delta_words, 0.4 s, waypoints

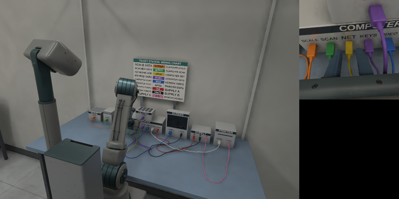R -82 638 1217, 27 58 77, 94 -1 -33, 26. Base. Camera 701, 1 33 94, 100 -3 0

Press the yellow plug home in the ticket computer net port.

R right 7 down 12 away 18 tipaway 0
